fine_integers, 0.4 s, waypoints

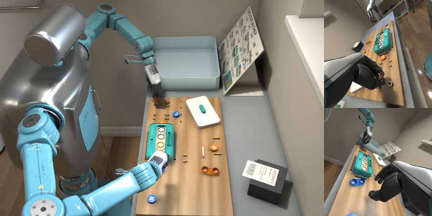R 419 -204 130, 0 25 -97, 43 87 22, 34, tips 15 22 124, 21 71 125, 4 71 125. L 375 247 99, -1 1 -100, -53 85 1, 6, tips 15 -34 125, 25 -55 126, 6 -56 125. Base. Camera 513 -891 1067, -7 73 -68, 100 5 -5
41949,-20393,13028,-6798,-29863,-3769,3426,1527,2202,12440,2117,7128,12549,437,7129,12536,37543,24655,9934,8608,-30178,-114,602,1462,-3436,12461,2481,-5477,12591,625,-5599,12527,0,0,0

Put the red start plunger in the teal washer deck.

41963,-20406,13012,-6799,-29861,-3769,3431,1530,2216,12494,2113,7097,12530,361,7118,12591,39962,15785,11745,13792,-28182,-171,0,1765,-4838,12011,2248,-4657,12294,611,-5049,12270,-6,-13,-4
